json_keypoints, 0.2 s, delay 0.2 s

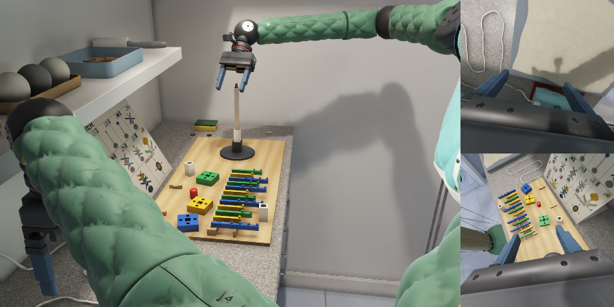R 678 -548 294, 19 65 -73, 96 -29 -1, 72. L 807 302 245, 0 0 -100, 0 100 0, 110. Base. Camera 488 787 642, 13 -91 -40, -99 -14 -2
{"right": {"points": [654.7, -626.6, 382.0, 634.0, -534.8, 294.3, 722.2, -561.9, 293.7]}, "left": {"points": [807.7, 302.3, 364.8, 807.5, 367.5, 244.9, 807.5, 237.5, 244.7]}, "base": [0.0, 0.0, 0.000]}

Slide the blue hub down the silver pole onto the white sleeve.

{"right": {"points": [641.4, -499.9, 383.1, 647.8, -407.9, 293.5, 724.1, -459.8, 293.2]}, "left": {"points": [807.6, 302.6, 364.9, 807.4, 367.6, 244.9, 807.4, 237.6, 244.8]}}
